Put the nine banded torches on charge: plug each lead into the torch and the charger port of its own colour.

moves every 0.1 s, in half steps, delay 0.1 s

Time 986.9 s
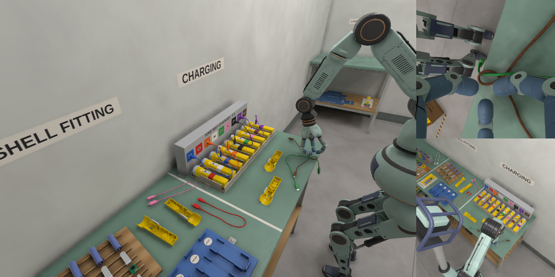C532 R624660462524593471440538571019t500483633i515509632m485509632e645524465

hold
R488500501500490502500
R476500502500478502500
R470500501500468500500
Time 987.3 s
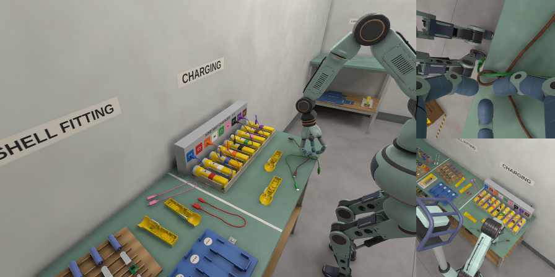C532 R623660462525593472437537568019t500483633i515509632m485509632e643525464

R468502503500460500500
R465502505500456500500
R467500505502458500500
R470500503502464500500
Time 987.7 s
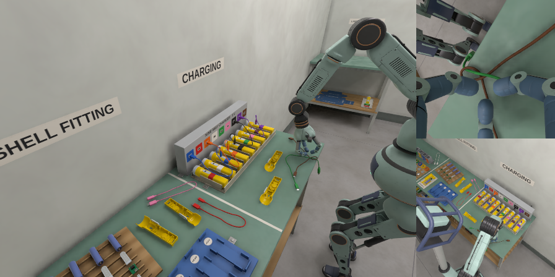C532 R616660463532593480421538549019t500483633i515509632m485509632e639528462

R474500502500472500500
R482500502500482500500
R488500503500488500500
R494500501
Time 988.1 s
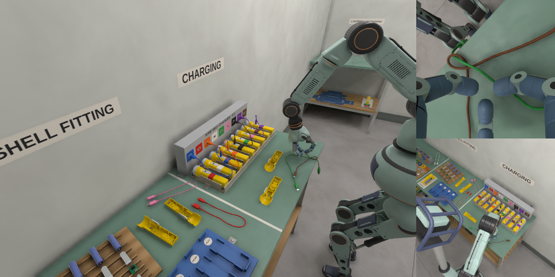C532 R611660464535593488412537531019t500483633i515509632m485509632e636530459

hold
hold
R504506498500502500500
R507512495500506500500
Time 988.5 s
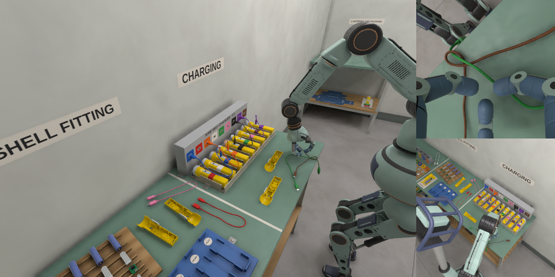C532 R610661464536593488412538529019t500483633i515509632m485509632e636531459

R511520493500508500500
R511524495500506500500
R508524497500504500500
R504520498
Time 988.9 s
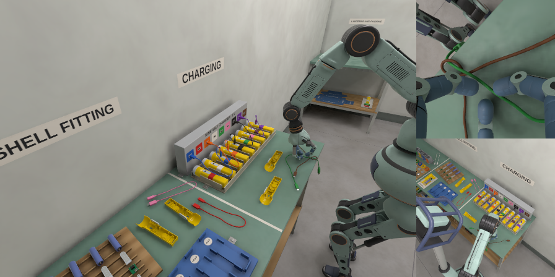C532 R612665463535593487413538533019t500483633i515509632m485509632e634533460

R502516498
R500512498i500500501
R502512498
Ri501502503
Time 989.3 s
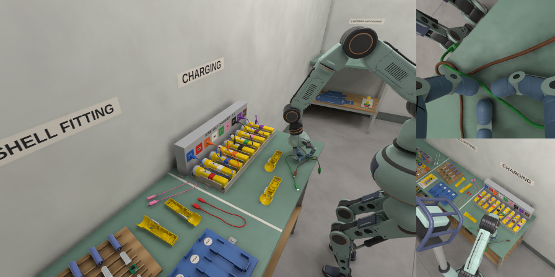C532 R612667463535593487413537533017t500482633i514507630m485507630e633534460

Rm500503503
Ri502504504m499504504
Rt500505499i498501503m503501503
Rt500505500
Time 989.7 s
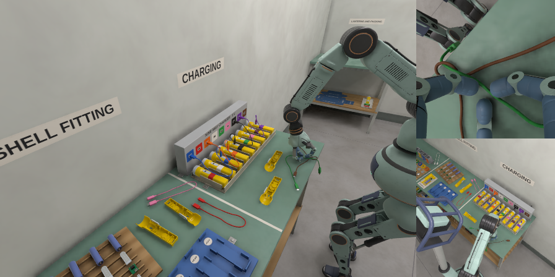C532 R612667463534593487413537533016t500483633i514506631m486506631e633534460

Rt500505500i497500502m503500502
Rt500504500i497500502m503500502
Rt500505500i497500502m503500502
Rt500505500m503500502
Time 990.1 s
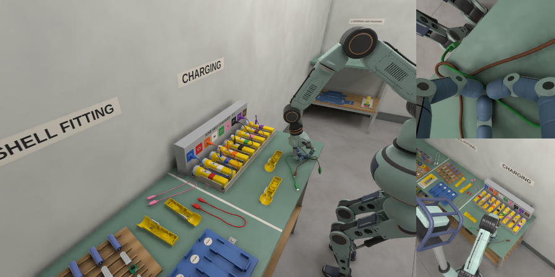C532 R612667463535593487413537533005t500488633i510504630m491504631e633534460

Rt500505499i497500502m503500502
Rt500504499m503500502
Rt500501499i497499502m503500502
Rt500504497i499501500m502501500
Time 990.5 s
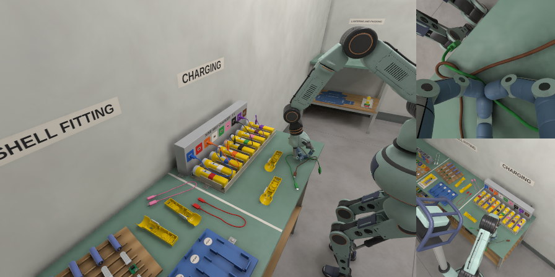C532 R612667463535593487413537533001t500490635i508503631m493502632e633534460

Rt500507495i495499497m505499497
Rt500510493i492497494m508497494
hold
hold
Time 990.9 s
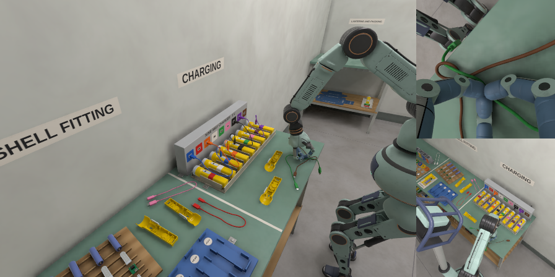C532 R612667463535593487413537533000t500491634i507503630m493502631e633534460

R500502500t500510493i490496494m510496494
R500496500t500512491i488495492m512495492
R500488500m512495491
R500480500t500511491i488494491m513494490
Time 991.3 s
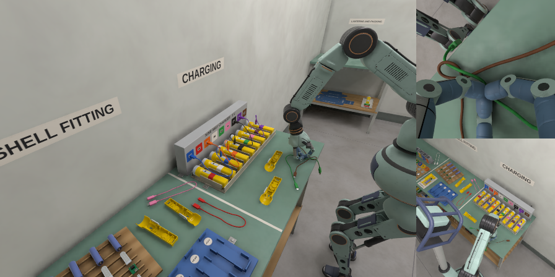C532 R613666463535593487413537533000t500493634i507503631m493502631e634533460

R500476500
R500480500
R500488498
hold
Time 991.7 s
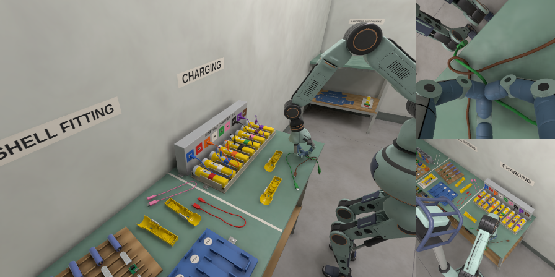C532 R613662463535593487413537533000t500493634i507503631m493502631e636531460

R500500500
hold
hold
R506490499500498500500
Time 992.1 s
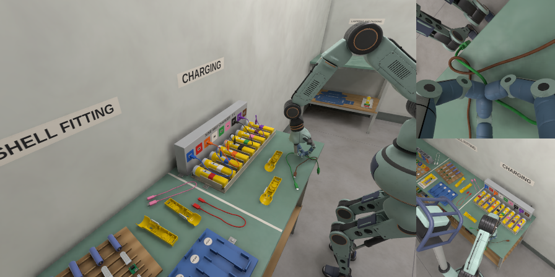C532 R613662463535593487413538533000t500493634i507503631m493502631e636531460

R512478497500496500500
R519466494500492500500
R521462494500490500500
R520458496500488500500
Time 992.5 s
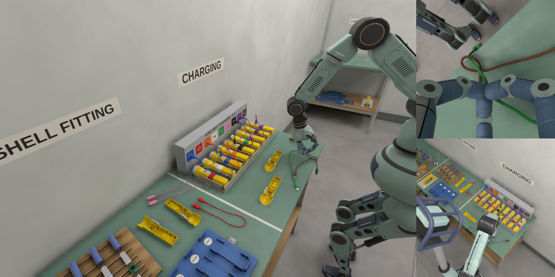C532 R616655462535593489412537528000t500494633i507503631m493502631e641525458

R516456498500486498500
R514454499500486498500
R510454501500484500500
R504452504500484500500t500510492
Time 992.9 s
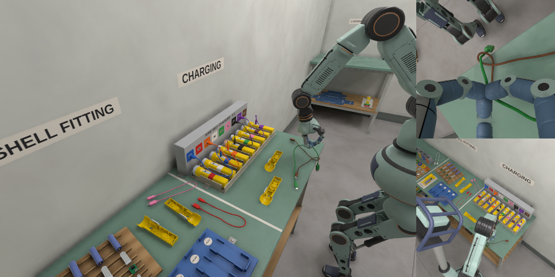C532 R619646462536593492409537520000t500494633i507503631m493502631e646519455

R499454508500484498500
R493456513500484498500
R487458515500484500500
R484460519500484500500
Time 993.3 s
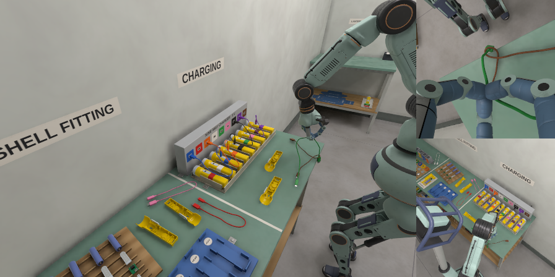C532 R618635464537593497407537507000t500494633i507503631m493502631e652513453

R482462522500486500500
R482466522500488498500
R480470520500490498500
R484476517500492500500
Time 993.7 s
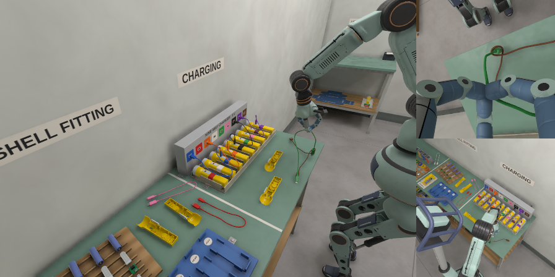C532 R614628469538593500407538499000t500494633i507503631m493502631e654512453

R489482513
R491486509500498500500
R493492505500498500500
R496496502
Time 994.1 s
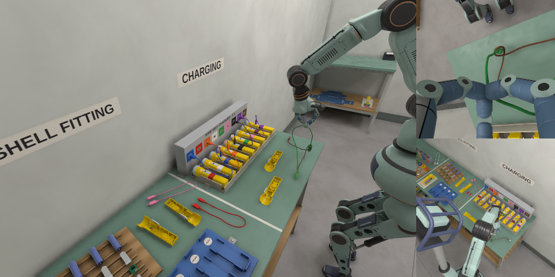C532 R612624471537593501407537495000t500494633i507503631m493502631e654512453

hold
hold
hold
hold
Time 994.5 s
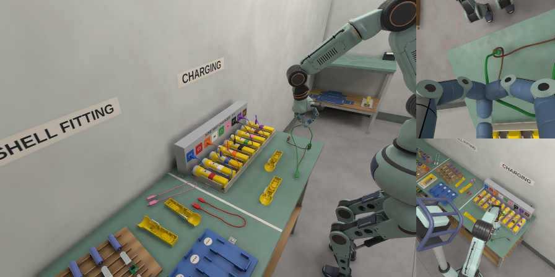C532 R612624471537593502407537495000t500494633i507503631m493502631e654512453

hold
hold
hold
hold
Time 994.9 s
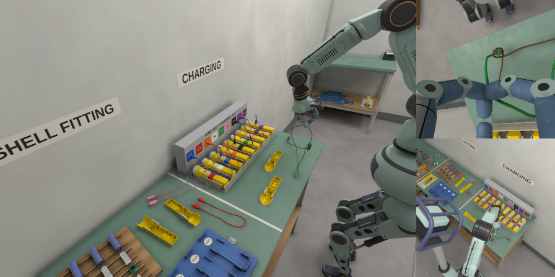C532 R612624471537593502407537495000t500494633i507503631m493502631e654512453

R497500494500496500500
R493498485500494500500
R488498477500490500500
R485496472500486500500
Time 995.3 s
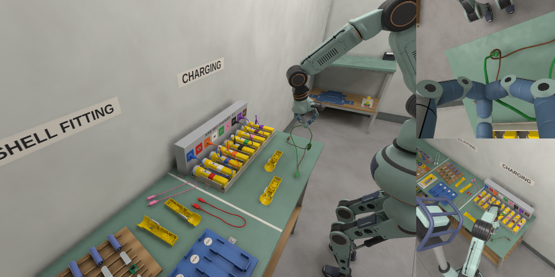C532 R611624469537593503408537492000t500494633i507503631m493502631e654512452

R483492468500482500500
R483486470500480500500
R484482476500482500500
R486478483500484500500
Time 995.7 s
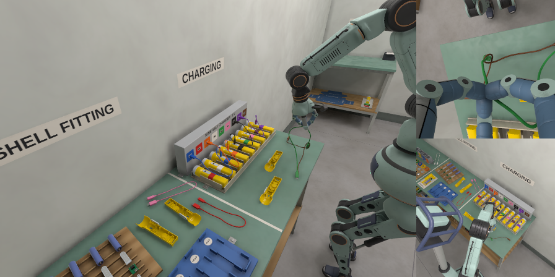C532 R606621462536593509410537478000t500494633i507503631m493502631e653512448

R489478489500488500500
R493482491500492500500
R494488495500494500500
R496492498
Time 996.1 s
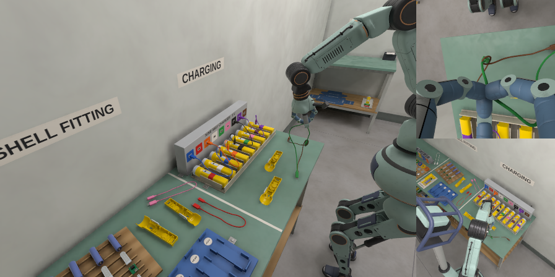C532 R605617461536593512412537472000t500494633i507503631m493502631e654511446

R498496498
hold
hold
hold
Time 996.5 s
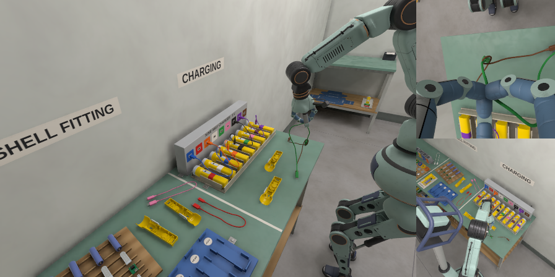C532 R604617460536593512412537471000t500494633i507503631m493502631e654511446

hold
hold
hold
hold
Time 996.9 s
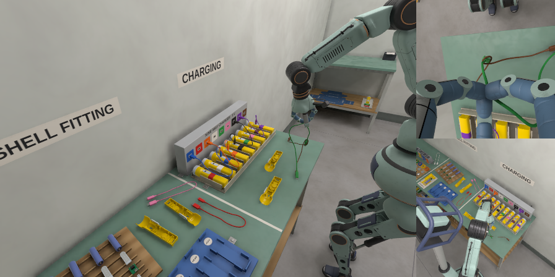C532 R604617460536593512412537471000t500494633i507503631m493502631e654511446

hold
hold
hold
hold
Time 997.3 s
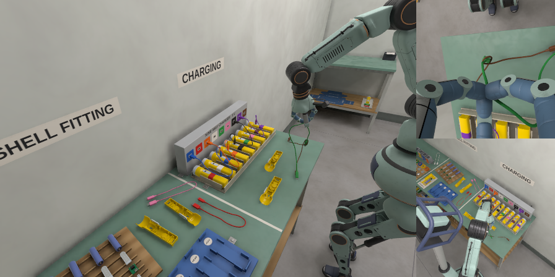C532 R604617460536593512412537471000t500494633i507503631m493502631e654511446

hold
hold
hold
R502500498500490500500
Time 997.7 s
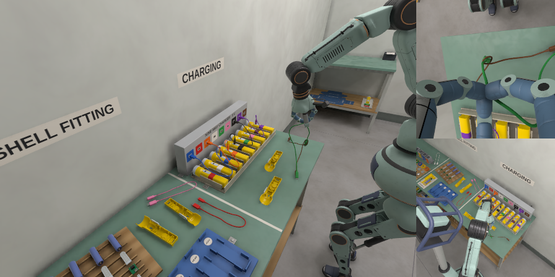C532 R604617460536593512412537471000t500494633i507503631m493502631e654511446

R503500494500478500500
R505500492500470500500
R507500495500464500500
R507498495500458500500
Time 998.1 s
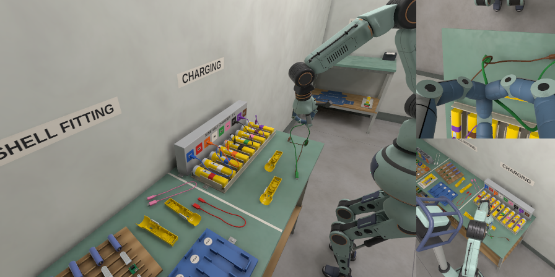C532 R605617459532593519420537453000t500494633i507503631m493502631e657509444

R507500493500454500500
R509500491500452500500
R511500489500452500500
R513498491500454500500
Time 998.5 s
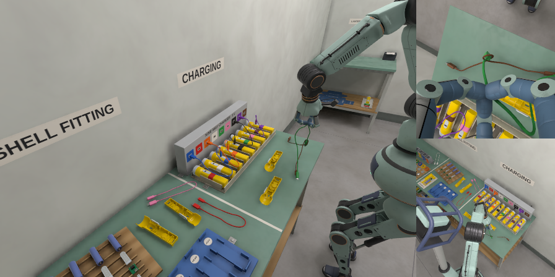C532 R607617458523593529442537428000t500494633i507503631m493502631e662506442

R513498493502454500500
R513500495502454500500
R514500497500454500500
R516500502500454500500
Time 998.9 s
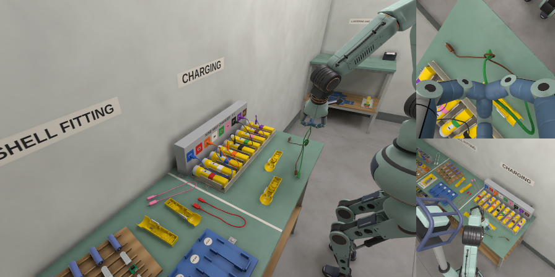C532 R609617457513593535467538414000t500494633i507503631m493502631e667504441

R518500502500454500500
R514500501500454498500
R510498503500454498500
R508498503500458500500
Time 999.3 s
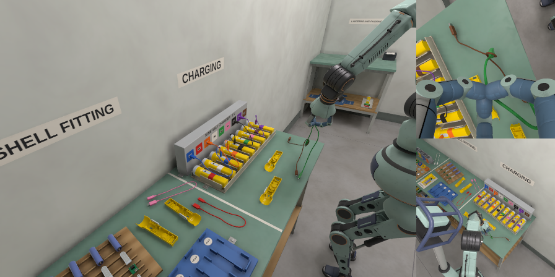C532 R612617457501593538500538407000t500494633i507503631m493502631e675500441

R510500503500462500500
R508500503500468500500
R506500503500474500500
R506500503500482500500
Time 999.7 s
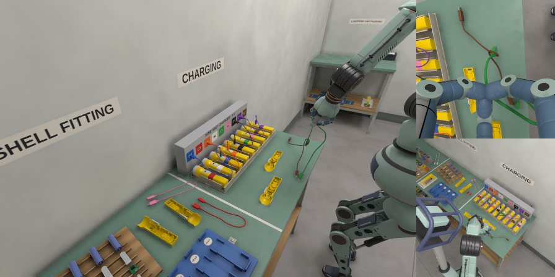C532 R613617458490593536525537411000t500494633i507503631m493502631e681498441

R504500502500488500500
R502500500
hold
R500500500500500500500
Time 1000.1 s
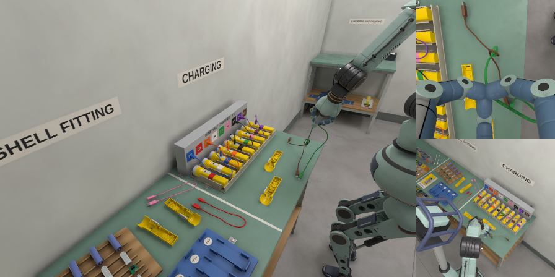C532 R614617458487593535532537413000t500494633i507503631m493502631e684498442

hold
hold
hold
hold
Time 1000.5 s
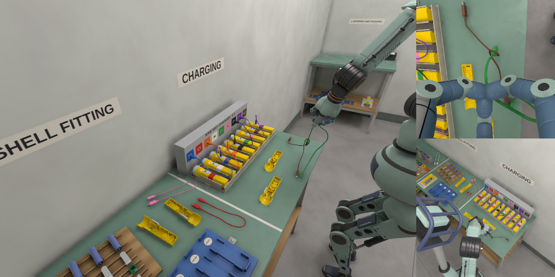C532 R614617458487593535532537413000t500494633i507503631m493502631e684498442

hold
hold
hold
R498492504
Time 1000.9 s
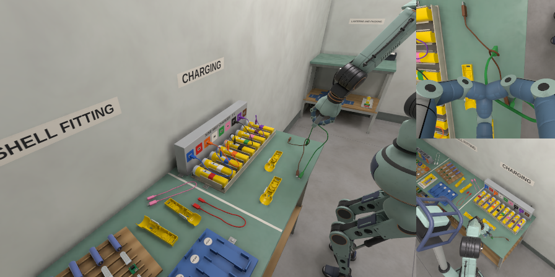C532 R614617458487593535532537413000t500494633i507503631m493502631e684498442

R493482507
R489474511
R487468515
R486464517
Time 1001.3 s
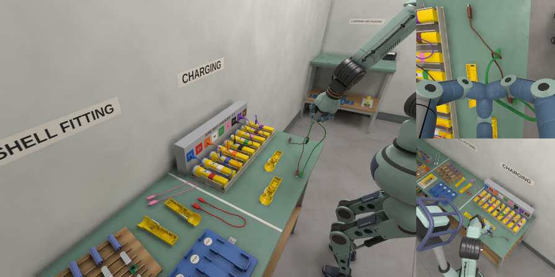C532 R612612460487593535532537413000t500494633i507503631m493502631e686498442

R486462517
R486460519
R484462517
R484464517
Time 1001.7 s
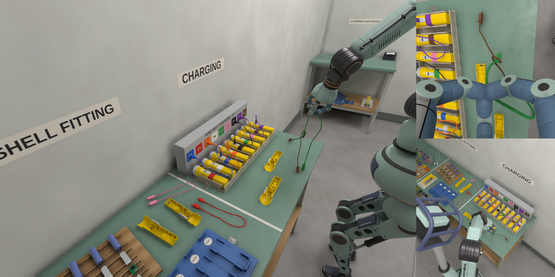C532 R609604464487593535532537413000t500494633i507503631m493502631e689497442

R487468515
R491472513
R493478509
R493484505
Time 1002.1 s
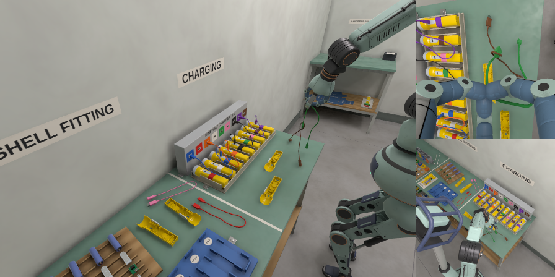C532 R606597467487593535532537413000t500494633i507503631m493502631e690497442

R495490506
R498496504
hold
hold
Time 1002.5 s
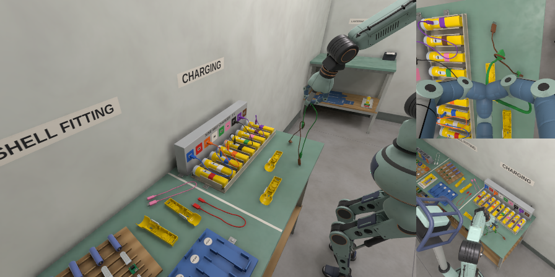C532 R606595468487593535532537413000t500494633i507503631m493502631e690497442

hold
hold
hold
hold
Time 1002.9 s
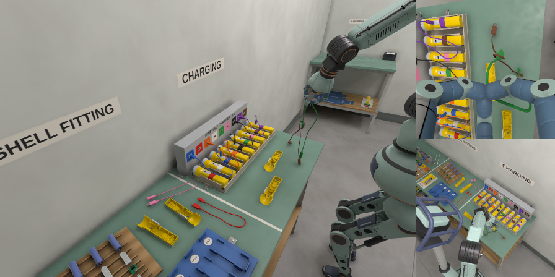C532 R606595468487593535532537413000t500494633i507503631m493502631e690497442

hold
hold
hold
hold
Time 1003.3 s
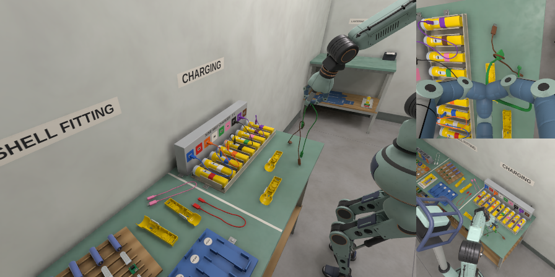C532 R606595468487593535532537413000t500494633i507503631m493502631e690497442

hold
hold
hold
R500494500
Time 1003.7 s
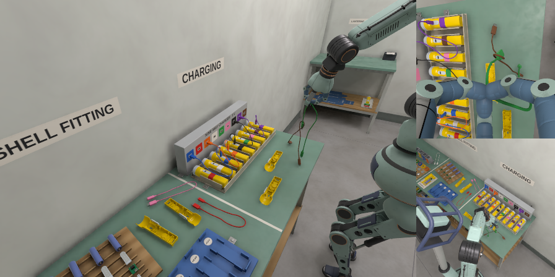C532 R606595468487593535532537413000t500494633i507503631m493502631e690497442

R498488502
R496482504
R493478505
R493476505
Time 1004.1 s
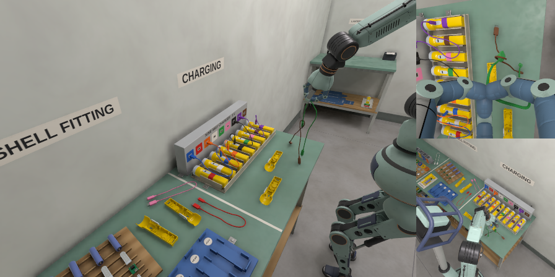C532 R605592469487593535532537413000t500494633i507503631m493502631e691497442

R493476505
R494476503
R496478504
R496482504
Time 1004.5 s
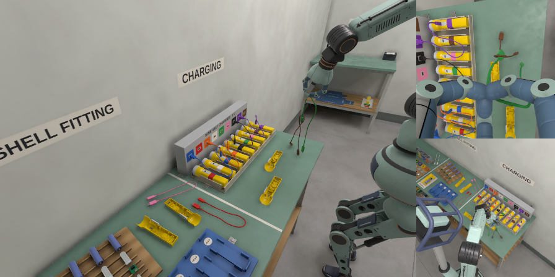C532 R604587469487593535532537413000t500494633i507503631m493502631e692496442

R496486504
R496490502
R498494502
hold
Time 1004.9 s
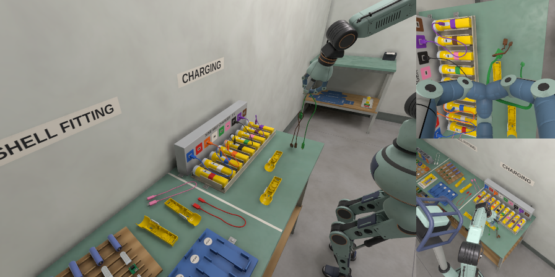C532 R603584470487593535532537413000t500494633i507503631m493502631e692496442

R500498500
hold
hold
hold
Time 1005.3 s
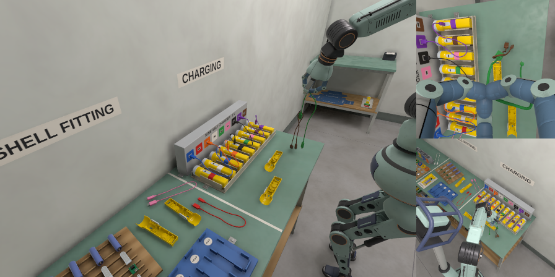C532 R603584470487593535532537413000t500494633i507503631m493502631e692496442

hold
hold
hold
hold
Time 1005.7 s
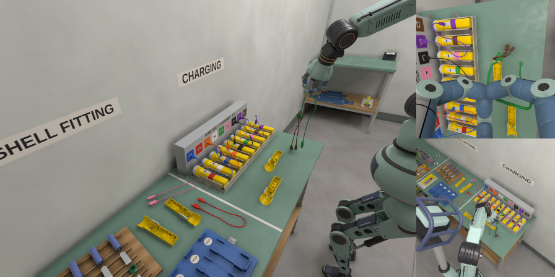C532 R603584470487593535532537413000t500494633i507503631m493502631e692496442

hold
hold
hold
hold
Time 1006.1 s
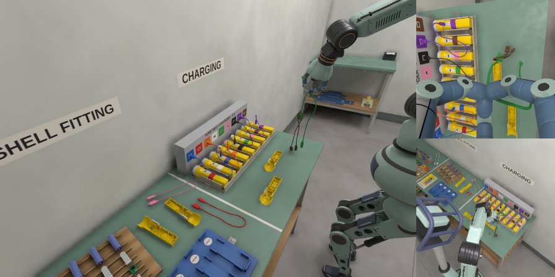C532 R603584470487593535532537413000t500495633i507503631m493502631e692496442

hold
hold
hold
hold
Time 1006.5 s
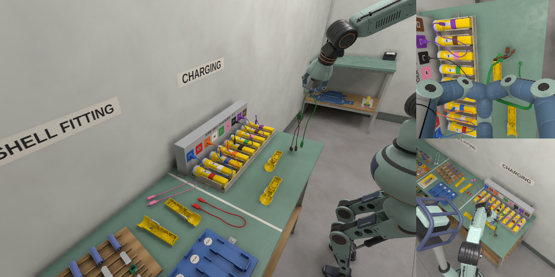C532 R603584470487593535532537413000t500495633i507503631m493502631e692496442

hold
hold
hold
hold
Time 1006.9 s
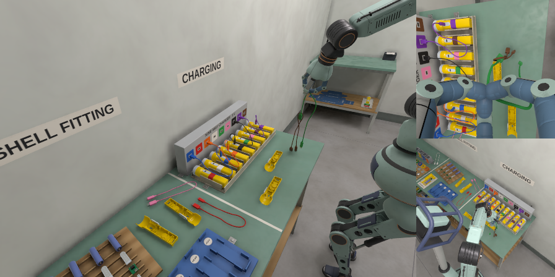C532 R603584470487593535532537413000t500495633i507503631m493502631e692496442

hold
hold
hold
R496512496
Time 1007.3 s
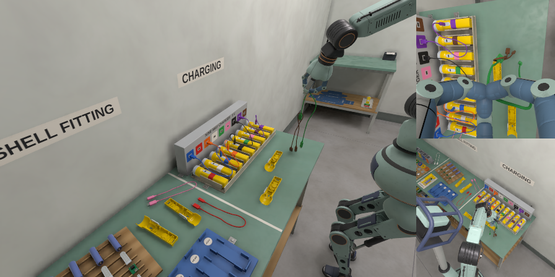C532 R603584470487593535532537413000t500495633i507503631m493502631e692496442

R493528489
R491540485
R490546483
R486552479
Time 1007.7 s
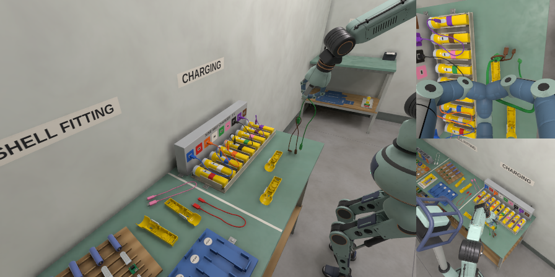C532 R601591468487593535532537413000t500494633i507503631m493502631e689497442

R486556477
R486558479
R486556479
R486556477
